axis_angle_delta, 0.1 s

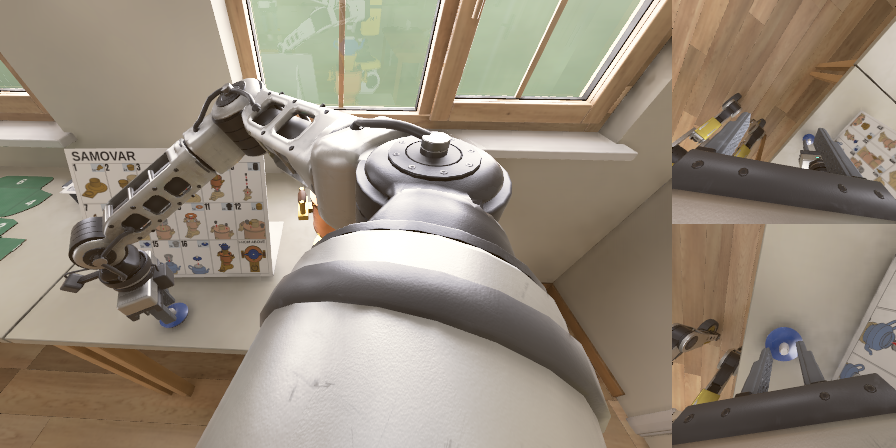R 471 -196 36, 0 0 -100, 72 -70 0, 34. L 524 47 306, 0 0 -100, 62 -78 0, 90. Base. Head -72 45. Camera 66 -77 523, 22 -67 -71, -95 -32 0

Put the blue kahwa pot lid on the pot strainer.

right position: 0.0 0.0 -0.9; rotation: 0.33 -0.92 -0.23 0.1
left position: 0.0 0.0 0.0
base: 0.0 0.0 0.0
